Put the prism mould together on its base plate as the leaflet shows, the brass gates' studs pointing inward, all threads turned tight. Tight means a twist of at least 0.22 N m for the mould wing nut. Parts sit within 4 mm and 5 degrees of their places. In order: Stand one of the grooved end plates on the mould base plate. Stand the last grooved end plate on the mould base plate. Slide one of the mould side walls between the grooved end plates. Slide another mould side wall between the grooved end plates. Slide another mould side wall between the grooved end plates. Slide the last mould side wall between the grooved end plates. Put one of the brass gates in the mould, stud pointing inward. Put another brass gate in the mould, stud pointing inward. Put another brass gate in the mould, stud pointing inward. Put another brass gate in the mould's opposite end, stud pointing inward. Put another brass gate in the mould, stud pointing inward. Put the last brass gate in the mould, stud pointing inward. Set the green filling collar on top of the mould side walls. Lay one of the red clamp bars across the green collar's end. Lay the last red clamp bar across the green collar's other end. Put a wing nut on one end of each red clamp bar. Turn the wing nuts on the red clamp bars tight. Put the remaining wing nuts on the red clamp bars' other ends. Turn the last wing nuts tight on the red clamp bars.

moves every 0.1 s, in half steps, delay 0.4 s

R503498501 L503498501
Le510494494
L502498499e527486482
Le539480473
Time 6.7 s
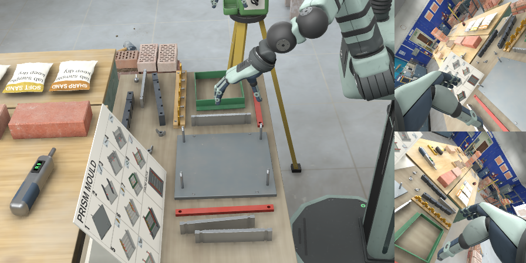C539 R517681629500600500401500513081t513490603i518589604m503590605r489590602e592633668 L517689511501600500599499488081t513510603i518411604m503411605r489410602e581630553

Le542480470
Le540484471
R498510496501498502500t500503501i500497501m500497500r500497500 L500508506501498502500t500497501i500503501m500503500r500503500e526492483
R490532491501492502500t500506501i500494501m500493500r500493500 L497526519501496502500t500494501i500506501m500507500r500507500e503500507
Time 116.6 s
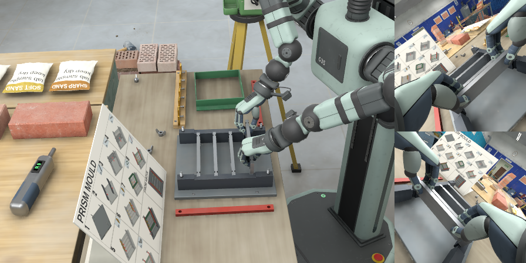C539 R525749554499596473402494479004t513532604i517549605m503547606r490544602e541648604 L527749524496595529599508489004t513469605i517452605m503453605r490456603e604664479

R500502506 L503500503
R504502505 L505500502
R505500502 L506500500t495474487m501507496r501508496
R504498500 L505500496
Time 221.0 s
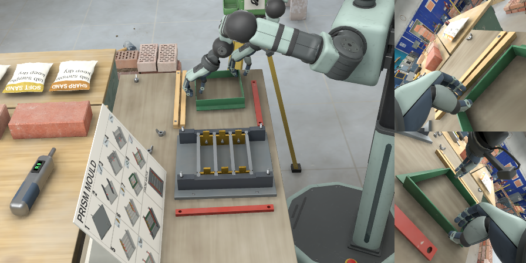C539 R527760650500600502400500499021t513523604i518556605m503556605r490556603e578654680 L487759623500600499600500501020t513477605i518445605m503445605r490444602e523672572

Rt500501500i500498500m500499500r500497500 Lt500497500i500502500m500501500r500502500
Rt500505500i500495500m500495500r500494500 Lt500494500i500505500m500505500r500505500
Ri500495500 Lt500494500
Ri500495500m500495500r500494500 Lt500494500i500505500m500505500r500505500
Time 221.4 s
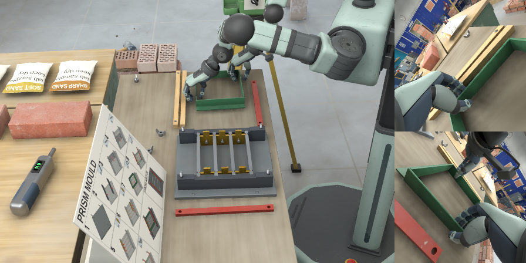C539 R527763650500600502400500499021t513523604i518556605m503556605r490556603e575657679 L487763623500600499600500501020t513477605i518445605m503445605r490444602e522675573

Rt500504500i500495500m500495500r500494500 Lt500494500i500505500m500505500r500505500
Ri500495500m500495500r500494500 Lt500494500i500505500m500505500r500505500
Rt500504500i500494500m500495500r500494499 Lt500494500i500506500m500505500r500505500
Rt500504500i500494500m500495500r500499499 Lt500499499i500506500m500505500r500505500
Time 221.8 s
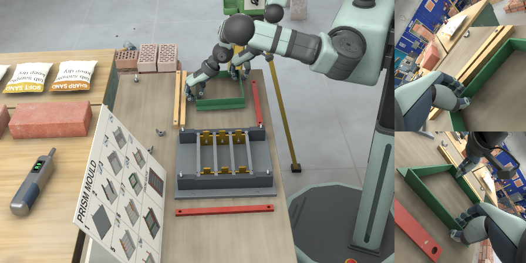C539 R527763650500600502400500499012t513527604i518551605m503552605r490551603e575657679 L487763623500600499600500501011t513472605i518449605m503449605r490448602e522675573

Rt500504500m500495500 Lt501490496i499505498m500502499r500506500
Ri500499499m500499500 Lt503474487i499513493m500506496
Rt502515494i499489495m500496497r500498499 Lt506461476i498520488m501509494r501506497
Rt504529484i498480490m501491494r500496498 Lt507459472i498522487m501511494r501508496
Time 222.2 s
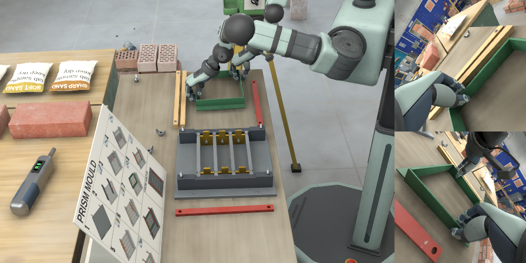C539 R526763650500600502400500499003t513530604i518546606m503546605r490546603e575657679 L487763623500600500600500501001t513468606i518454606m503454606r490454602e522675573

Rt506538474i497474485m501487492r501494497 Lr501509496
Rt506536475 Lr501508496
Ri497474485m500487492 Lm499511494r502509496
hold
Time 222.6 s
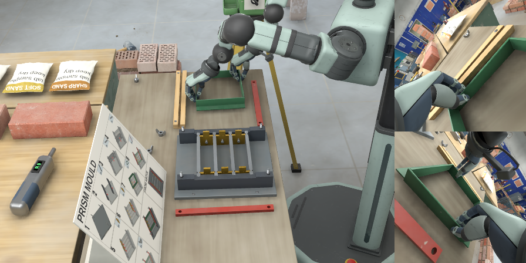C539 R526763650500600502400500499000t513533604i518544606m503545605r490546602e575657679 L487763623500600499600500501000t513466604i519456605m504455605r489456603e522675573

Rm501487493
R502496499 L503494501
R502482499 L503480501
R503464501 L501462502
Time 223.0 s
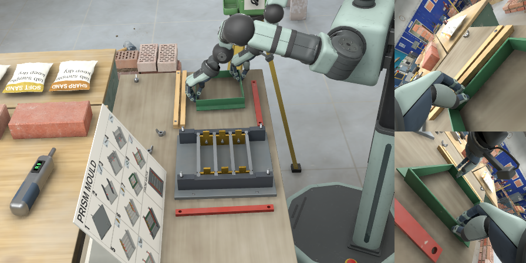C539 R527763650500600502400500499000t513535603i518544606m504545605r490545601e575657679 L487763623500600499600500500000t513466604i517456605m507456605r489456603e522675573

R500436500501504502500 L499434503500500500500
R497414499502506499500e538452502 L491412504500504500500m497511493r502510495
R481406497502514499500 L467402514500512500500
R465416493500524500500 L443414523500522500500
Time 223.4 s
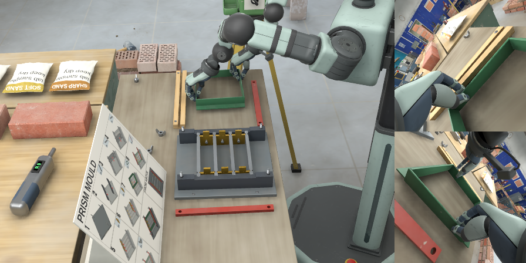C539 R526762650500600502400500499000t513534604i518543606m502544605r490545601e576656679 L487761623500600499600500500000t513466604i518456605m507456605r489456603e522674573

R448444489499532498500 L421442534500530500500e500502504
R436468487501536497500 L408468540498534501500m500510495e491522521
R434488486502536499500 L408488540498534501500
R439494488500534500500 L416494538501532502500
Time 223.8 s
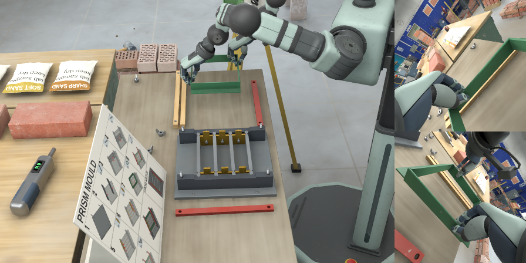C539 R523745649500600502400500506000t513534603i518543606m502544605r490545601e583647679 L482744626501600499600499493000t513466604i517456605m505456604r489456603e525665570

R457498490500528500500 L437494530501526502500
R471496492500522500500e473534472 L457492522500520504500
R490498497i497474485m503486492r500496498 L479492511500510504500
hold
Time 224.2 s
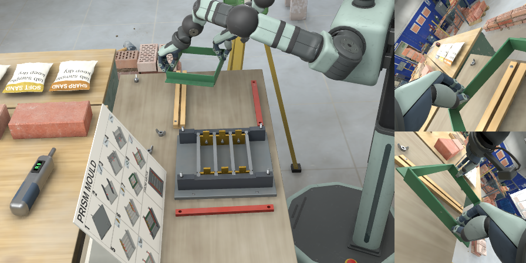C539 R509739647501600502405500530000t513534603i518543606m502544605r490545601e581648668 L464739634502600499595498469000t513466604i517456605m505456605r489456603e524668573

Li498520488m499510494r502510494
hold
B499501501
Li498519489m497511493 B494505509
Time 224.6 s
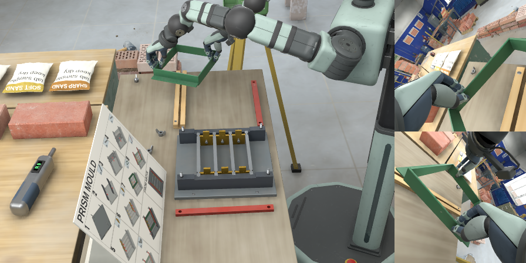C539 R502739645501600501409501542000t513534603i518544606m502544605r490545601e576653662 L456739639501600499590498457000t513466604i517456605m506456605r489457603e524672579

B485512523
B475521539
Lm500507496 B465528553
Rt505535476i497473484r501495498 Lm501506497 B457534564
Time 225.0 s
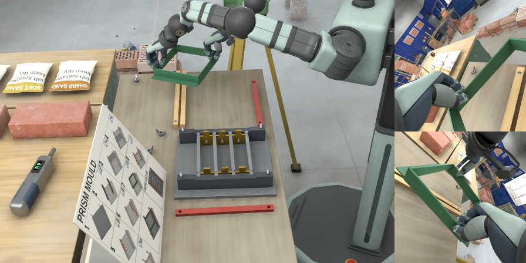C539 R503739645501600501409501542000t513534603i518544606m503545605r489545602e576653662 L456739638501600499590499457000t514466605i518457605m507456604r489457602e524672579

B453536569
R509498501 B453537570
B455534567
B461530558
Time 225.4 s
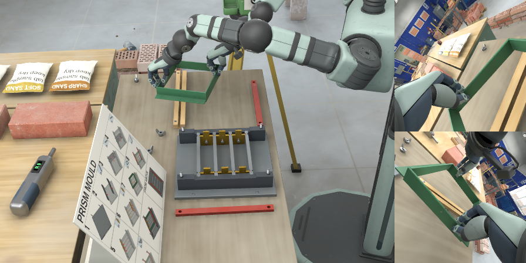C539 R506739615501600501405501530000t513535603i518544606m503545605r489546602e577653645 L461739603501600499595498469000t513466604i517457605m502456604r489457602e533671556

B469525548
B480517532
B490508515
hold
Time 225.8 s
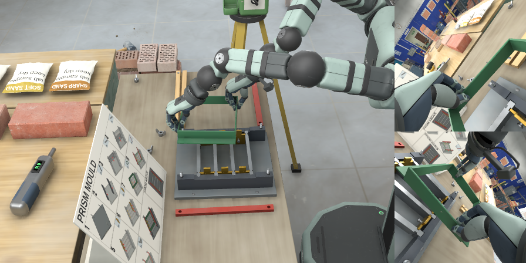C539 R520739567500600502401500510000t513535603i518544606m503545605r490546602e583653612 L478739546501600500599499489000t513466604i517457605m502456604r489457602e558672516

Lt506460473r503511494
hold
hold
Lr500508495
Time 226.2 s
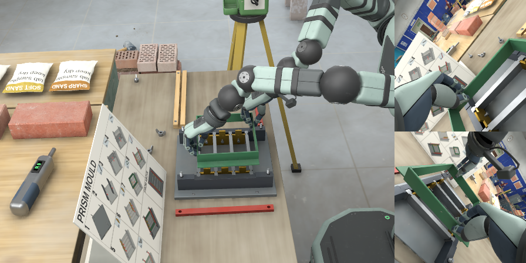C539 R528739550500600502400500502000t513535603i518544606m503545605r490546602e588654596 L489739525501600500600499497000t513466604i517457605m502456604r489457602e573672499

hold
hold
hold
hold
